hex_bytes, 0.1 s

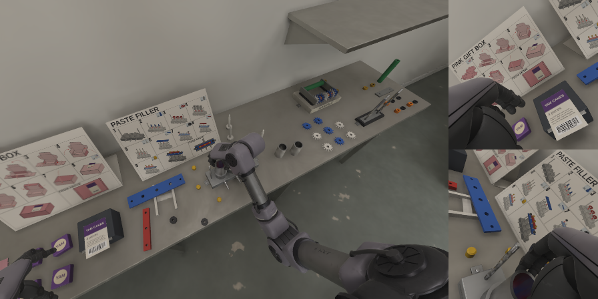R -19 660 335, -1 100 0, -91 -1 42, 35, tips 14 19 124, 22 70 125, 5 70 125, -12 43 55, -28 40 51. L -456 560 -34, 0 100 0, 56 0 -83, 96, tips 15 12 123, 26 -105 124, 5 -106 125, -16 -106 122, -40 -102 103. Base. Head -34 58. Camera 776, 0 85 53, 100 0 0

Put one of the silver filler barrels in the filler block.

800800800800800800C95800800800800800800800800800800800800800800800800800800800800800000800800800800800800800800800800800800800800800800800800800800
